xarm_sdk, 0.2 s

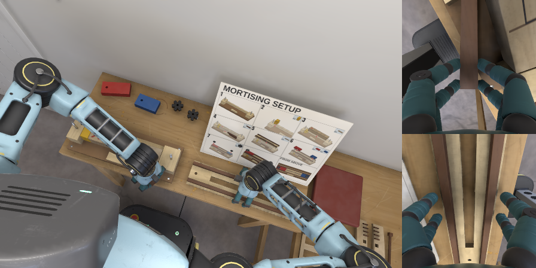R 342 -297 832, 1 1 -100, -100 2 -1, 88, tips 19 -52 131, 19 52 131, -19 51 131, -19 -52 132. L 273 24 846, -1 0 -100, 90 -44 -1, 18, tips 19 17 130, 19 -17 130, -19 -19 130, -19 20 130. Base. Camera 124 -131 1757, 37 4 -93, 30 -95 8
right.set_servo_cartesian([342.4, -297.3, 832.2, -179.7, 0.4, -90.9])
right.set_gripper_position(671)
right.move_thumb(18.6, -52.1, 131.0)
right.move_index(18.6, 52.3, 131.1)
right.move_middle(-18.6, 51.5, 131.3)
right.move_ring(-18.6, -52.1, 131.6)
left.set_servo_cartesian([273.4, 24.2, 846.5, -179.4, 0.2, 64.1])
left.set_gripper_position(136)
left.move_thumb(18.6, 16.9, 129.9)
left.move_index(18.6, -17.1, 130.4)
left.move_middle(-18.6, -19.3, 130.5)
left.move_ring(-18.6, 19.5, 130.2)
base.move(0.0, 0.0, 0.0)

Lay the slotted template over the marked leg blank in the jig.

right.set_servo_cartesian([342.3, -297.1, 827.5, -179.7, 0.4, -90.9])
right.set_gripper_position(491)
right.move_thumb(18.6, -40.1, 131.0)
right.move_index(18.6, 40.3, 131.1)
right.move_middle(-18.6, 40.5, 131.3)
right.move_ring(-18.6, -42.1, 131.5)
left.set_servo_cartesian([273.4, 24.5, 845.7, -179.4, 0.2, 64.1])
left.set_gripper_position(54)
left.move_thumb(18.6, 15.9, 130.0)
left.move_index(18.6, -18.1, 130.4)
left.move_middle(-18.6, -20.3, 130.5)
left.move_ring(-18.6, 18.5, 130.2)
base.move(-0.1, 0.1, 0.0)
